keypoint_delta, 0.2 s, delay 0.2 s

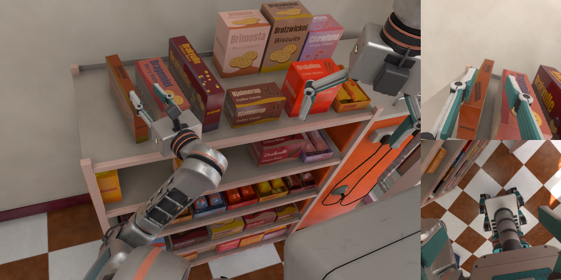R 281 403 379, 0 100 0, 95 0 -32, 144. L -95 574 606, -54 7 84, 84 0 54, 51. Camera 998, 8 77 64, 99 -11 0

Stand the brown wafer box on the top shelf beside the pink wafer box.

R501500500495500501503500498 L548480468476501493484501482
